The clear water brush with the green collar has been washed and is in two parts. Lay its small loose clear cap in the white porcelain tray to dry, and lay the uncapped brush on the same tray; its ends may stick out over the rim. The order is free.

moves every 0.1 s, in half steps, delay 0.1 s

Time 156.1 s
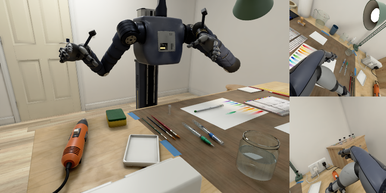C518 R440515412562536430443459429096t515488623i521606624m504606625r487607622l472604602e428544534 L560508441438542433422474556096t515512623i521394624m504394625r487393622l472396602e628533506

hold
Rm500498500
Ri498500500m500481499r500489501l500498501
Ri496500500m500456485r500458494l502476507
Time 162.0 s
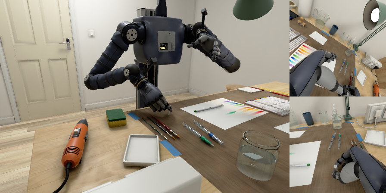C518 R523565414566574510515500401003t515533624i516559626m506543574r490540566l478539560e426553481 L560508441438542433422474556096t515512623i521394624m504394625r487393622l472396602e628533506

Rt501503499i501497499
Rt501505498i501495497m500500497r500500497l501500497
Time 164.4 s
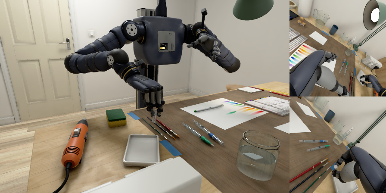C518 R506555375518596479578473444001t515535625i516556625m507545563r489542556l478541551e418524449 L560508441438542433422474556096t515512623i521394624m504394625r487393622l472396602e628533506

R479500452478478518500
R479500452478478518500
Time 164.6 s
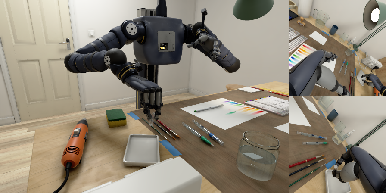C518 R504555369513595472585475453001t515535625i516556625m507545563r489542556l478541551e419523447 L560508441438542433422474556096t515512623i521394624m504394625r487393622l472396602e628533506

R479500452476478517500
R479502452476478517500
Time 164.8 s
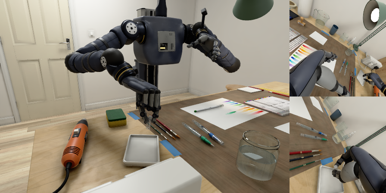C518 R501555362508593463591478465001t515535625i516556625m507545563r489542556l478541551e421523444 L560508441438542433422474556096t515512623i521394624m504394625r487393622l472396602e628533506

R479502452477478519500
R479508454477478519500
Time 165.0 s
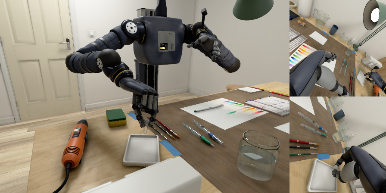C518 R499555358506591458594481472001t515535625i516556625m507545563r489542556l478541551e422523443 L560508441438542433422474556096t515512623i521394624m504394625r487393622l472396602e628533506

R481514458477480519500
R484526463478480518500
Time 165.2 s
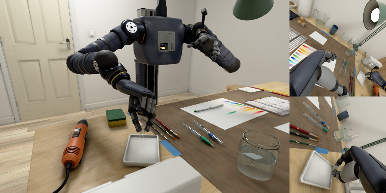C518 R496556351503586449598487483001t515535625i516556625m507545563r489542556l478541551e424523441 L560508441438542433422474556096t515512623i521394624m504394625r487393622l472396602e628533506

R487532471482482516500
R491532482487486513500
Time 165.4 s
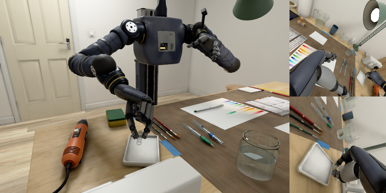C518 R494560347501582443599492491001t515535625i516556625m507545563r489542556l478541551e426525440 L560508441438542433422474556096t515512623i521394624m504394625r487393622l472396602e628533506

R497524492491492508500
R499512498
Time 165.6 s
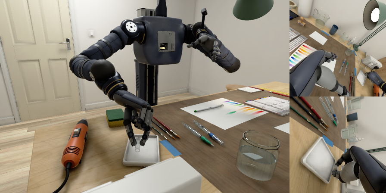C518 R494562346501580440600495495001t515535625i516556625m507545563r489542556l478541551e427526440 L560508441438542433422474556096t515512623i521394624m504394625r487393622l472396602e628533506

hold
hold
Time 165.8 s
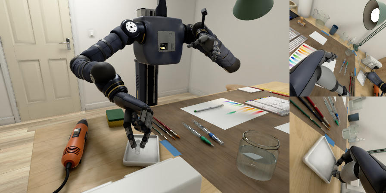C518 R494563346501580440600496495001t515535625i516556625m507545563r489542556l478541551e427526440 L560508441438542433422474556096t515512623i521394624m504394625r487393622l472396602e628533506

hold
R500512500
R499524503
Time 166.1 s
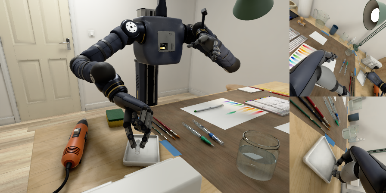C518 R494563346501580440600496495001t515535625i516556625m507545563r489542556l478541551e427526440 L560508441438542433422474556096t515512623i521394624m504394625r487393622l472396602e628533506

R499526503
R501522502
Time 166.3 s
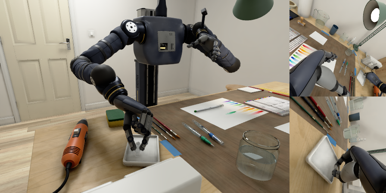C518 R494566347500580440600496495001t515535625i516556625m507545563r489542556l478541551e427527441 L560508441438542433422474556096t515512623i521394624m504394625r487393622l472396602e628533506

R501514502
hold
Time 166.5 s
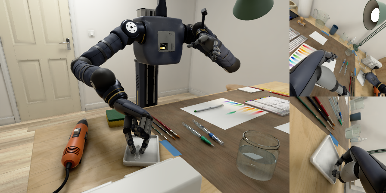C518 R494568347501580440600495495001t514535624i516556625m507545563r489542556l478541551e428528441 L560508441438542433422474556096t515512623i521394624m504394625r487393622l472396602e628533506

hold
Rt503507498i501494498
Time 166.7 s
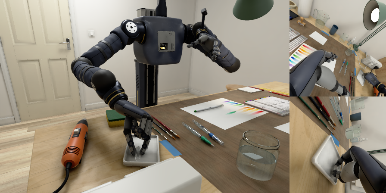C518 R494568347501580440600496495001t514535624i516556625m507545563r489542556l478541551e428528441 L560508441438542433422474556096t515512623i521394624m504394625r487393622l472396602e628533506

Rt503506499i501495499m500499502r500500501l501500501
Rt501503499i500498499m500500501
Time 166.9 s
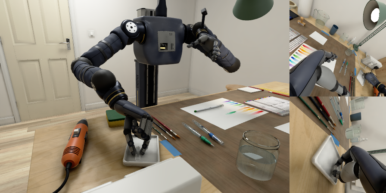C518 R494568347501580440600496495001t514535624i516557625m507545563r489542556l478541551e428528441 L560508441438542433422474556096t515512623i521394624m504394625r487393622l472396602e628533506

Rt499500500i500499500m500500499r500500499l500500499
Rt500498500i500501500m500501499r500500499l500500499
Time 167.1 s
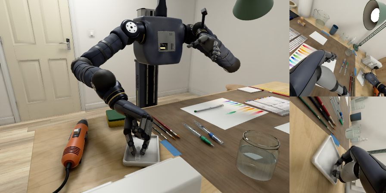C518 R494568347500580440600496495001t514535624i516558626m507544564r490542557l478541552e428528441 L560508441438542433422474556096t515512623i521394624m504394625r487393622l472396602e628533506

Rt500497500i500502500m500500499
Rt501496500i500504500
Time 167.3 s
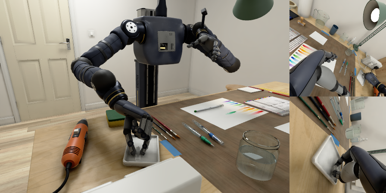C518 R494568347501580440600496495004t513533625i516558626m507545563r490542556l478541551e428528441 L560508441438542433422474556096t515512623i521394624m504394625r487393622l472396602e628533506

Rt501493500i499508500m500500502r500499502l500499501
Rt502493500i499510500m500497504r500497503l500499503
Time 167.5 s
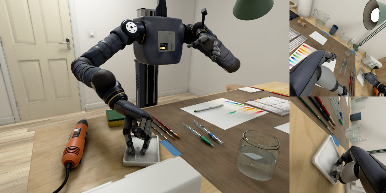C518 R494568347501580440600496495006t513531624i516560626m507545563r490542556l478541551e428528441 L560508441438542433422474556096t515512623i521394624m504394625r487393622l472396602e628533506

Rt502493500i499509499m500499507r500499506l501497504
Rt503495500i500502500m500500504r500499504l501499505
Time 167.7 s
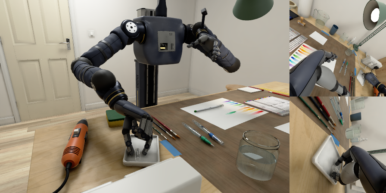C518 R494569347501580440600496495012t513528624i515567626m507543566r490540558l478540553e428528441 L560508441438542433422474556096t515512623i521394624m504394625r487393622l472396602e628533506

Rt503496500i500499500m500500502r500500503
R500496500m500500502r500500502l501500503
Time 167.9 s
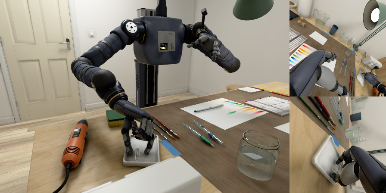C518 R494568347500580440600496495016t513526624i515569625m507544569r490540562l478539556e428528441 L560508441438542433422474556096t515512623i521394624m504394625r487393622l472396602e628533506

R500486500500498500500t503498501i500498500r500500502
R507468503500496500500t503499501m499500502r500500502l500500502
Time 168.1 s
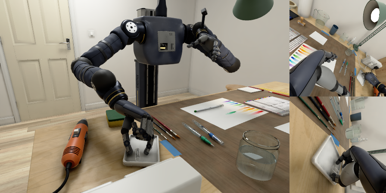C518 R494568347500580440600496495016t515524624i515567625m507543570r490540563l479539557e428528441 L560508441438542433422474556096t515512623i521394624m504394625r487393622l472396602e628533506

R518448510500492500500t500502500m499500502r500500502l500500502
R537450522499486498500t499503500m500500502r500500502
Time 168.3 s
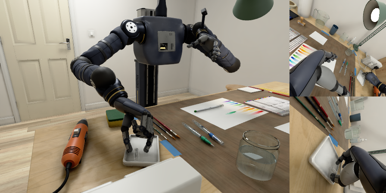C518 R494565347501580440600496496017t516523625i515567626m507543571r490540564l479539558e427527441 L560508441438542433422474556096t515512623i521394624m504394625r487393622l472396602e628533506

R559470539499482498500t498503500m500500502
R574490548500480500500t499502500m500500502
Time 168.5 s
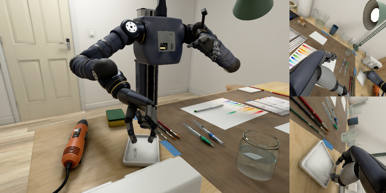C518 R498559349505580440600495501015t516525624i515567626m506543572r490540565l478539559e427526440 L560508441438542433422474556096t515512623i521394624m504394625r487393622l472396602e628533506

R582498548498480501500
R583500550498480501500m500501501
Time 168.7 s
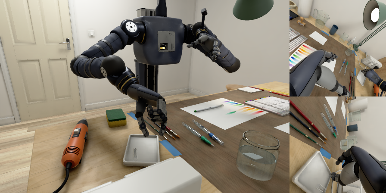C518 R506558354509580440599495509013t515526625i515567626m506543573r490540566l479539560e429527439 L560508441438542433422474556096t515512623i521394624m504394625r487393622l472396602e628533506

R581500551500480500500
R581500551499480498500
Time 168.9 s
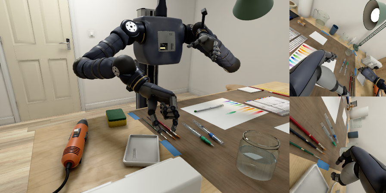C518 R518558361514579441598496518013t515527624i515566626m506543574r490540566l479539560e433529438 L560508441438542433422474556096t515512623i521394624m504394625r487393622l472396602e628533506

R580500549499478498500
R573506546500480500500
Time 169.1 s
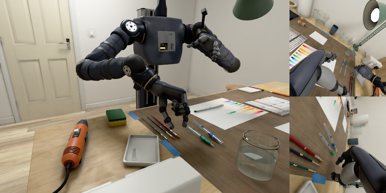C518 R527558367519579442596496526013t515527624i515566626m506544574r490540566l479539560e437532437 L560508441438542433422474556096t515512623i521394624m504394625r487393622l472396602e628533506

R564514538500482500500
R546522528500486500500
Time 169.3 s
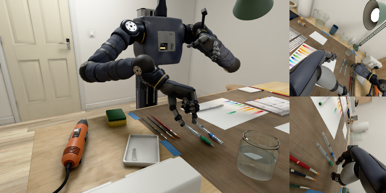C518 R533559371522579443595496532013t515527624i515566626m506544574r490540566l479539560e439532436 L560508441438542433422474556096t515512623i521394624m504394625r487393622l472396602e628533506

R524522516500492500500
R509516506500496500500
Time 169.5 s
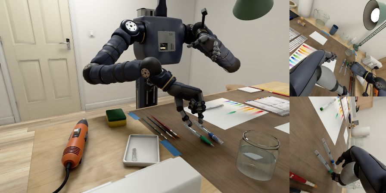C518 R539561374525579444593496537013t515527624i515566626m506544574r490540566l479539560e443534435 L560508441438542433422474556096t515512623i521394624m504394625r487393622l472396602e628533506

R501508502
hold
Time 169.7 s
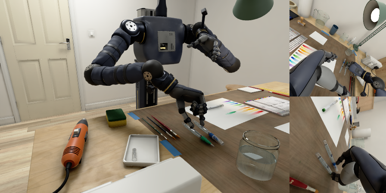C518 R540563375526579444592496538013t515527624i515566626m506544574r490540566l479539560e443535436 L560508441438542433422474556096t515512623i521394624m504394625r487393622l472396602e628533506

hold
hold
R500506500
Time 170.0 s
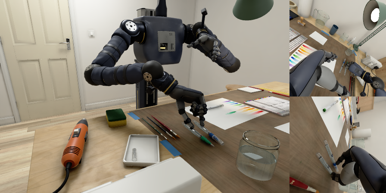C518 R540563375526579444592496539013t515527624i515566626m506544574r490540566l479539560e443535436 L560508441438542433422474556096t515512623i521394624m504394625r487393622l472396602e628533506

R500514500
R500522500
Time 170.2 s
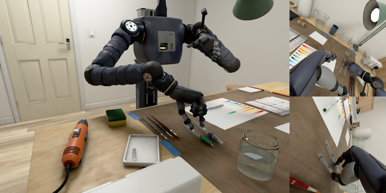C518 R540564375526579444592496538013t515527624i515566626m506544574r490540566l479539560e443535436 L560508441438542433422474556096t515512623i521394624m504394625r487393622l472396602e628533506

R500526500
R501522502
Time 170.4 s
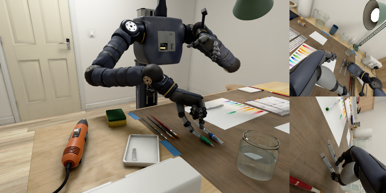C518 R540567375526579444592496539013t515527624i515566626m506544574r490540566l479539560e444536436 L560508441438542433422474556096t515512623i521394624m504394625r487393622l472396602e628533506

R501516502
hold
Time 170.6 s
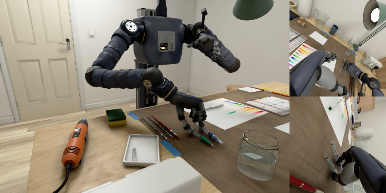C518 R540569375526579445592496538013t515527624i515566626m506544574r490540566l479539560e444537437 L560508441438542433422474556096t515512623i521394624m504394625r487393622l472396602e628533506

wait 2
Rt501505500i500495500
hold
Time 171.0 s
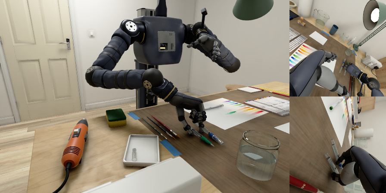C518 R540570375526579444592496538013t514527624i515566626m506544574r490540566l479539560e444537437 L560508441438542433422474556096t515512623i521394624m504394625r487393622l472396602e628533506

Rt501505500i500494500
Rt501505500i501494500
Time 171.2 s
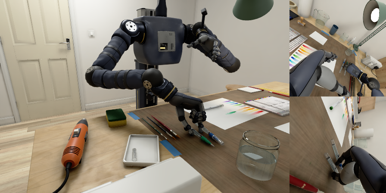C518 R540570375526579444592496538009t514530624i515563626m506544574r490540566l479539560e444537437 L560508441438542433422474556096t515512623i521394624m504394625r487393622l472396602e628533506

Rt501505500i501494500
Rt501505500i501494500
